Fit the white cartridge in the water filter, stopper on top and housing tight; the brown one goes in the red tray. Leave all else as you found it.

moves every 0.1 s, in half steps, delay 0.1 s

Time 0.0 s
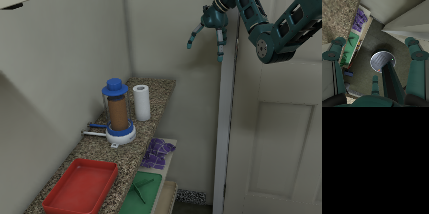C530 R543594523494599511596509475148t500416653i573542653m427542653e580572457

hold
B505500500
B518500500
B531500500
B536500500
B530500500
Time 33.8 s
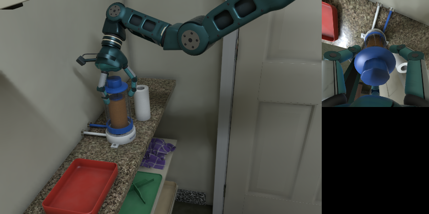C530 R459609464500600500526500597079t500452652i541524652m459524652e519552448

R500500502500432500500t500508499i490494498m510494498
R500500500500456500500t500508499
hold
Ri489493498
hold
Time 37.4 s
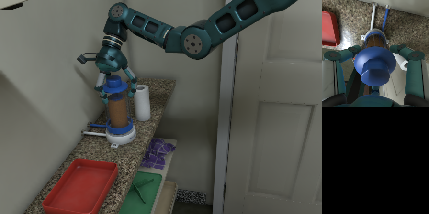C530 R459609464500600500536500593079t500452652i542524652m459524652e522557446

R500500502500420498500t500508499i489494498m511494498
R500500502500430500500
R500500500500454500500t500508499i490494499m510494499
R500500500500482500500
hold
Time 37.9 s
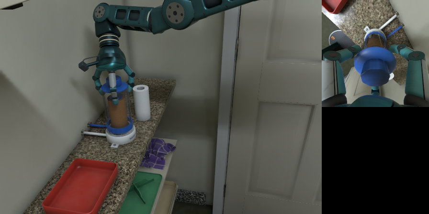C530 R459609464500600500485500599080t500451652i542524652m458524652e513541449

hold
Rt500505499i493496499m506496499
R500500502500502498500t500501500i499499500m501499500
R500500502500506500500t500499500i501500500m499500500
R500502502500514500500t500499500i501501500m499501500
R500502500500536500500t500498500i502501500m498501500
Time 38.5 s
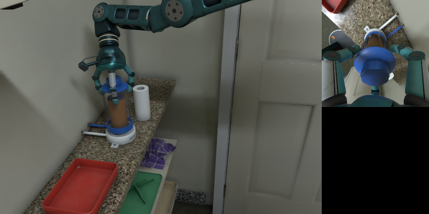C530 R459609464500600500489500599083t500450652i543525652m458524652e514543449

R500500500500560500500t500498500i502501500m497502500
R500500500500584500500t500497500i503502500
R500500500500600500500t500498500i502501500
R502500500500608500500t500499500
R502500500500610500500
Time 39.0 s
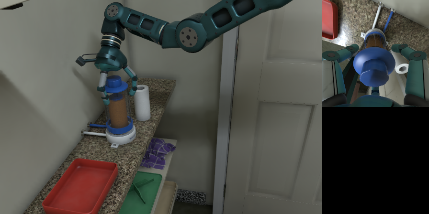C530 R459609464501600500548500588089t500447652i545526652m455526652e523559446

R502500498500610502500
R500500498500610502500
R500500498500608500500
R500500498500600500500
R498498498500562500500
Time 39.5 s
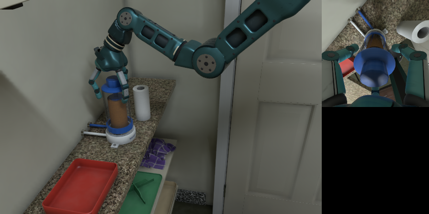C530 R459609464500600500600500503089t500446652i546526652m455526652e532572436

R500500498500522500500
R500500500
hold
Rt500503500i497498500m503499500
Rt500505500i495497500m504497500
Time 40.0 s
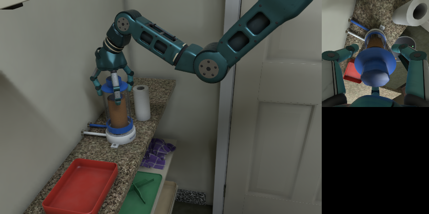C530 R459609464500600500597500475089t500447652i546526652m455526652e532573434

R500500500500498500500t500505500
R500500500500492500500t500505500i496498500m501500500
R500500500500482500500t500504500i494497500m506496500
R500500500500452500500t500514498i481489496m519489496
R502500500500418500500t500523495i470483491m530483491
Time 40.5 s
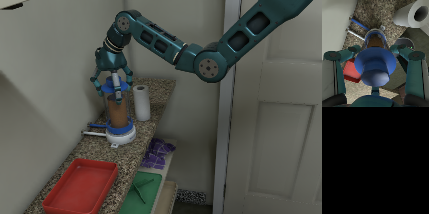C530 R459609464500600500598500482082t500451652i542524652m457525652e532573434

R500500502500400500500m530483491
R500500502500394500500t500520496i474485493m526485493
R502500502500390500500t500517496i478487494m523487494
R500500502500390498500t500514497i480489495m520489495
R500500502500390498500t500513498i482490496m518490496
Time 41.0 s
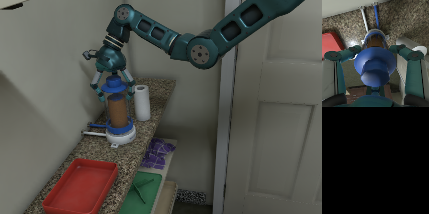C530 R459609464500600500567500574079t500453652i541524652m458524652e525562444

R500500502500396500500t500512498i483490496
R500498502500420500500m517491497
R500496502500446498500
R500494502500460498500t500512498i483491497
R502492502500464500500
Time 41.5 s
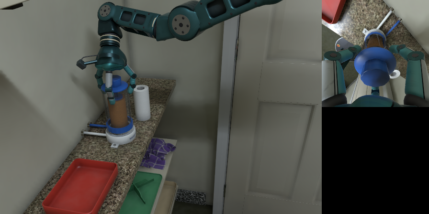C530 R459608464500600500499500600079t500453652i541524652m458524652e515545449

R502492502500478500500
hold
hold
R500498502t500509499i487493498m513493498
R500502502500502500500t500503500i495497500m504498500
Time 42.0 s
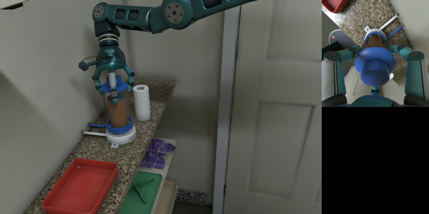C530 R459608464500600500485500599079t500452652i541524652m458524652e513541449

Rt500499500i501500500m499500500
R502502502500504500500t500499500i501501500m499501500
R500504502500508500500t500498500i502501500m498501500
R500502500500516500500t500498500i502501500m498501500
R500500500500536500500t500497500i503502500m497502500
